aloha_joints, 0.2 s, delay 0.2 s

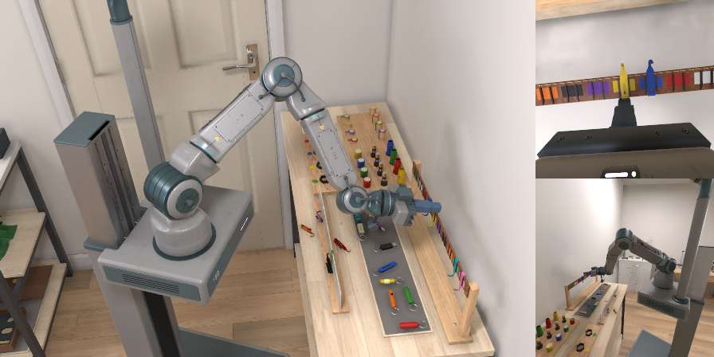R joints -61 60 -48 117 -2 -60 43, 662 249 203, 90 38 -24, -38 92 2, 0. Torso joints 593. Base. Camera 685 -926 1218, -30 73 -62, 94 32 -7
[-1.061, 1.053, -0.835, 2.047, -0.038, -1.055, 0.752, 0.00, 0.593, 0.000, 0.000, 0.000]

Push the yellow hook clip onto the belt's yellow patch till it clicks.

[-1.058, 1.060, -0.828, 2.040, -0.052, -1.035, 0.756, 0.00, 0.591, 0.000, 0.000, 0.000]
